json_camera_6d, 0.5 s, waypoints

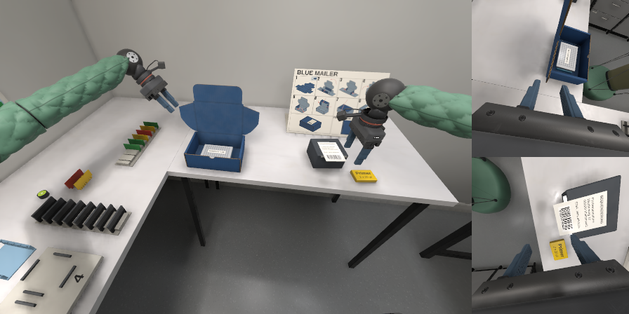R 405 -15 672, -1 73 68, 3 -68 73, 77. L -257 -206 798, 61 65 45, -12 64 -76, 40. Base. Head -7 42. Camera 1385, 0 -73 -68
{"right": {"position": [0.405, -0.015, 0.672], "rotation": [-1.000, -0.024, 0.016, 0.028, -0.679, 0.734], "gripper": 0.077}, "left": {"position": [-0.257, -0.206, 0.798], "rotation": [0.783, -0.404, -0.474, -0.125, 0.643, -0.755], "gripper": 0.040}, "base": [0.000, 0.000, 0.000], "head": [-0.128, 0.740]}

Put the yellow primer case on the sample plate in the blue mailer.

{"right": {"position": [0.501, 0.029, 0.720], "rotation": [-1.000, -0.005, 0.004, 0.006, -0.683, 0.730], "gripper": 0.077}, "left": {"position": [-0.257, -0.206, 0.798], "rotation": [0.782, -0.405, -0.474, -0.125, 0.643, -0.756], "gripper": 0.040}, "base": [0.000, 0.000, 0.000], "head": [-0.127, 0.739]}
